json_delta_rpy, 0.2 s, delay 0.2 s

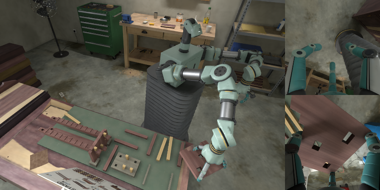R 520 -430 211, 0 0 -100, 94 -35 0, 142, tips 0 -82 145, 76 43 143, -76 43 143. L 436 122 229, 0 0 -100, 0 -100 0, 70, tips 0 47 147, 35 -20 147, -35 -20 147. Base. Camera 535 -906 969, -52 53 -67, 70 72 3

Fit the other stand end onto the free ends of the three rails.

{"right": {"position": {"x": 1.4, "y": 1.6, "z": 1.3}, "rotation": {"roll": -0.1, "pitch": 0.0, "yaw": 0.4}, "grip": 0.99}, "left": {"position": {"x": 0.0, "y": -0.4, "z": 0.0}, "grip": 0.42, "thumb": {"thumb_x": 0.0, "thumb_y": -2.7, "thumb_z": 1.3}, "index": {"index_x": 5.0, "index_y": -2.8, "index_z": 2.3}, "middle": {"middle_x": -5.0, "middle_y": -2.8, "middle_z": 2.3}}}
